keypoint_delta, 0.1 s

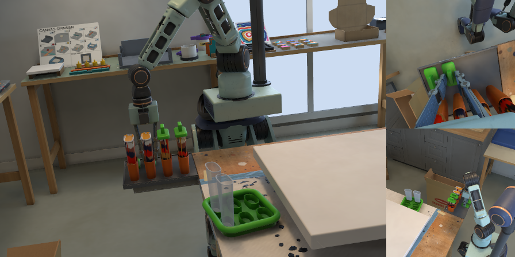R -209 599 1482, 0 100 0, 99 0 10, 26. Base. Camera 632, -3 33 94, 100 10 0

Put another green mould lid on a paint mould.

R500500500518500502482500498 B500500500
